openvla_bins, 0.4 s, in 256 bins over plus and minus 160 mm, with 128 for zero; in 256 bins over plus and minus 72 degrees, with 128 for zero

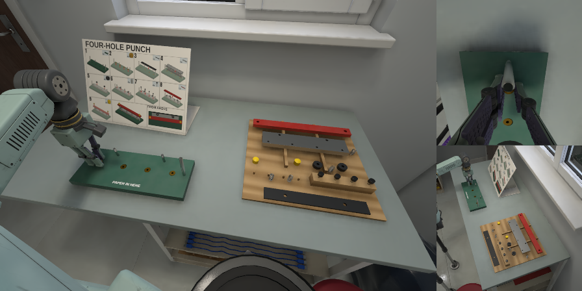R -378 40 590, 0 69 73, 15 -72 68, 15. Base. Camera 504, 0 -69 -73

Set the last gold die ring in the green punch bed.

128 131 131 128 128 128 20 128 128 128
